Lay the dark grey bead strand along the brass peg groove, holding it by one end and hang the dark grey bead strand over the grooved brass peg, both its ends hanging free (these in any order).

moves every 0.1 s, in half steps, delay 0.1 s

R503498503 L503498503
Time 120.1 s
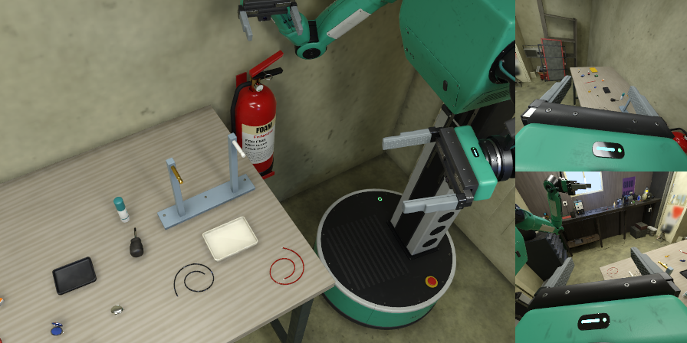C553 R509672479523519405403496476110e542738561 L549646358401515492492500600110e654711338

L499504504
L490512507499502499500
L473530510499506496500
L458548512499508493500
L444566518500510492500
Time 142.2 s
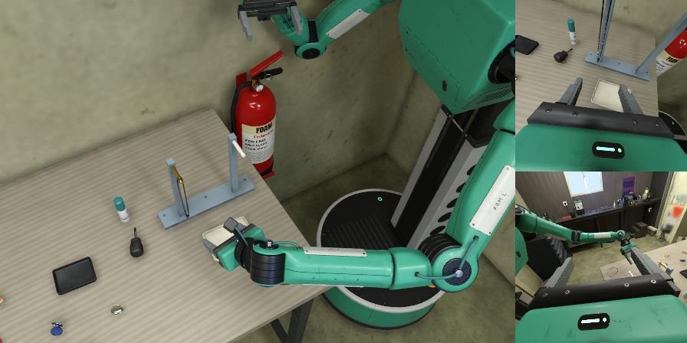C553 R509672479523519405403496476110e542738562 L475755394448556565578500563070e597725361

hold
hold
hold
hold
L501498501
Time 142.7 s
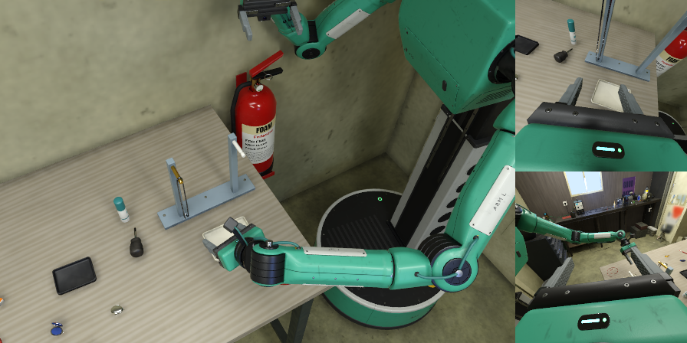C553 R509672479523519405403496476110e542738562 L475755394448556565578500563070e597725361

hold
hold
hold
hold
hold
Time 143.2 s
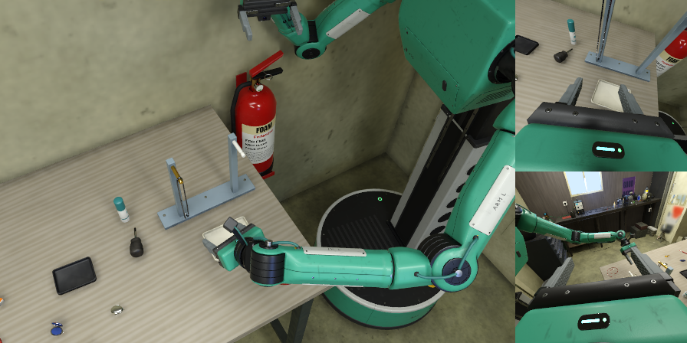C553 R509672479523519405403496476110e542738562 L475755394448556565578500563070e597725361

done
